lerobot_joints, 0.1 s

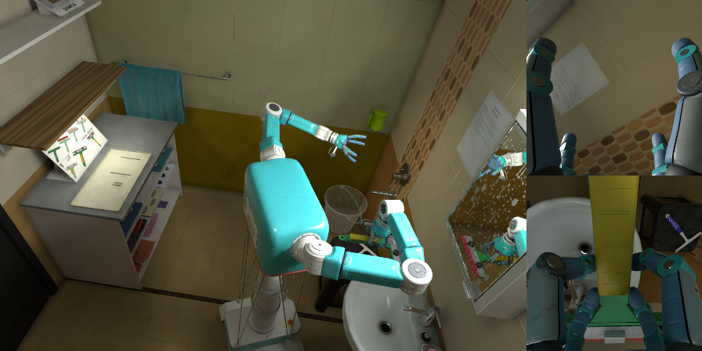R joints 86 53 -70 115 -82 91 -125, 388 -175 389, 0 1 -100, 91 42 0, 38, tips 0 -26 121, 25 0 122, 0 26 122, -26 0 121. L joints 40 94 -52 111 -143 -21 -118, 515 302 504, 69 -72 -4, -14 -7 -99, 126, tips 0 73 123, 73 0 123, 0 -73 123, -73 0 123. Torso joints 660. Base. Camera -378 -867 1541, 23 70 -68, 97 -25 7
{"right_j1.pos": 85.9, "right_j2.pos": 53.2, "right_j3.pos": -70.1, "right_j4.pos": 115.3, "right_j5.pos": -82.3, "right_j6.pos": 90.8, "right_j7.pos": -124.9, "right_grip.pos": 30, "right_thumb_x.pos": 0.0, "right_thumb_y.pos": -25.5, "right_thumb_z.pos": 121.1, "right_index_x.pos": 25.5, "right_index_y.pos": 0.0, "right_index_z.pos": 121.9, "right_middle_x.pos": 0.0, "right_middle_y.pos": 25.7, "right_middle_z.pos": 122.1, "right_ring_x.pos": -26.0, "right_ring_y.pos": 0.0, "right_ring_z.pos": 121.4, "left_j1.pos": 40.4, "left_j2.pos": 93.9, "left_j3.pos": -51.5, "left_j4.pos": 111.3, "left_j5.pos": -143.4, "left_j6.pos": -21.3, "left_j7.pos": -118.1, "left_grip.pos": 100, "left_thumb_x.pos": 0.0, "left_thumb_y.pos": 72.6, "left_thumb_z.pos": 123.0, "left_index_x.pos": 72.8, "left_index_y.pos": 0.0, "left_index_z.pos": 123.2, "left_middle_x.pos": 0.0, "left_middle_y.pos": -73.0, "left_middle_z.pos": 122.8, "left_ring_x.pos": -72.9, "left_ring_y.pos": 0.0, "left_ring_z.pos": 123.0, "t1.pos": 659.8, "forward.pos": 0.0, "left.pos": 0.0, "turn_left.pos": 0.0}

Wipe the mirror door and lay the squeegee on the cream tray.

{"right_j1.pos": 86.0, "right_j2.pos": 53.1, "right_j3.pos": -70.1, "right_j4.pos": 115.2, "right_j5.pos": -82.3, "right_j6.pos": 90.9, "right_j7.pos": -124.9, "right_grip.pos": 18, "right_thumb_x.pos": 0.0, "right_thumb_y.pos": 2.5, "right_thumb_z.pos": 105.1, "right_index_x.pos": -12.5, "right_index_y.pos": -4.0, "right_index_z.pos": 96.9, "right_middle_x.pos": -2.0, "right_middle_y.pos": -14.3, "right_middle_z.pos": 92.1, "right_ring_x.pos": 15.0, "right_ring_y.pos": -3.0, "right_ring_z.pos": 87.4, "left_j1.pos": 40.5, "left_j2.pos": 93.8, "left_j3.pos": -51.7, "left_j4.pos": 111.0, "left_j5.pos": -143.5, "left_j6.pos": -21.4, "left_j7.pos": -117.9, "left_grip.pos": 100, "left_thumb_x.pos": 0.0, "left_thumb_y.pos": 72.5, "left_thumb_z.pos": 123.0, "left_index_x.pos": 73.1, "left_index_y.pos": 0.0, "left_index_z.pos": 122.8, "left_middle_x.pos": 0.0, "left_middle_y.pos": -72.9, "left_middle_z.pos": 122.9, "left_ring_x.pos": -72.8, "left_ring_y.pos": 0.0, "left_ring_z.pos": 123.0, "t1.pos": 659.8, "forward.pos": 10.0, "left.pos": -3.5, "turn_left.pos": 4.1}
